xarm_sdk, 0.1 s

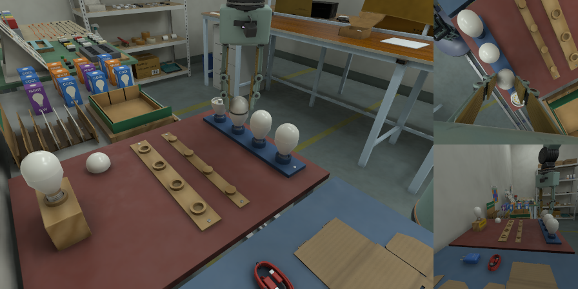R 340 -589 118, 0 0 -100, 77 -64 1, 55. Base. Camera 813 -87 436, -51 -65 -57, -79 61 0
arm.set_servo_cartesian([340.1, -589.5, 118.1, 179.6, 0.0, 50.0])
arm.set_gripper_position(264)
base.move(0.0, 0.0, 0.0)

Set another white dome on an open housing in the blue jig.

arm.set_servo_cartesian([340.4, -588.5, 113.1, 179.7, 0.1, 50.0])
arm.set_gripper_position(337)
